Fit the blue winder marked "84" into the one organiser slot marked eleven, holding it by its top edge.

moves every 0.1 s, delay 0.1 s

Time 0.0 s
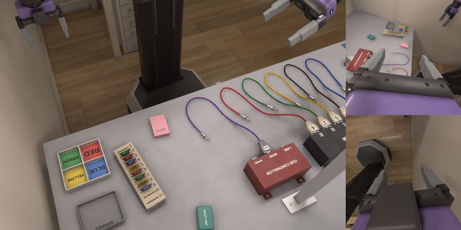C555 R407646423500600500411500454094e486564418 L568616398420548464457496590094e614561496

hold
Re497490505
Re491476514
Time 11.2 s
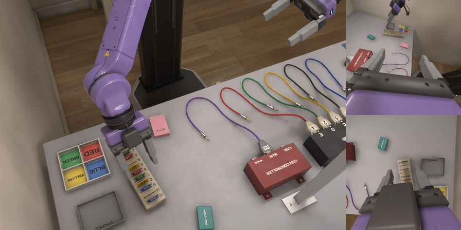C555 R483657320527586457415500447060e487569415 L568616398420548464457495590094e614561496

hold
hold
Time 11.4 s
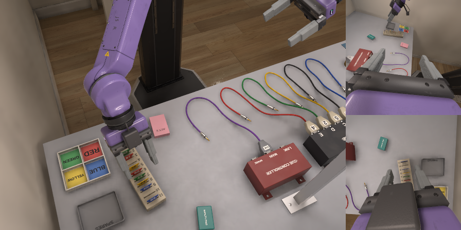C555 R483657320527586457415500447060e487569415 L568616398420548464457495590094e614561496

hold
hold
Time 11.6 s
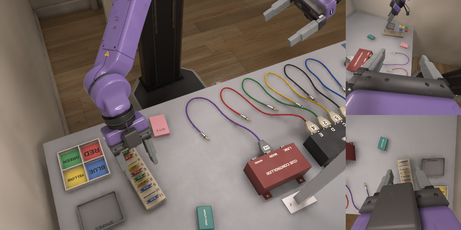C555 R483657320527586457415500447060e487569415 L568616398420548464457496590094e614561496

hold
hold
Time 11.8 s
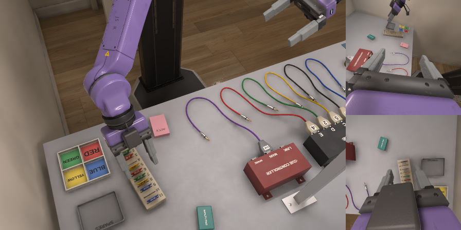C555 R483657320527586457415500447060e487569415 L568616398420548464457496590094e614561496

done
